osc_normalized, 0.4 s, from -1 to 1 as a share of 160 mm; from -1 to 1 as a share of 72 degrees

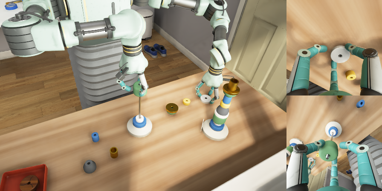R 467 -14 228, 2 5 -100, -99 -15 -3, 47, tips 0 -36 147, 21 12 144, -30 18 147. L 457 391 14, 0 0 -100, 99 -15 0, 53, tips 0 40 146, 25 -15 145, -28 -18 146. Camera 991 -264 724, -65 35 -68, 46 89 2

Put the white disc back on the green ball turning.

[0.005, -0.005, -0.262, 0.177, -0.068, 0.001, 0.55, 0.000, 0.000, 0.000, 0.000, 0.000, 0.000, 0.000, 0.000, 0.000, 0.002, -0.002, 0.000, 0.000, 0.000, 0.000, 0.55, 0.000, -0.011, 0.001, -0.009, 0.003, -0.003, -0.004, 0.006, 0.001]
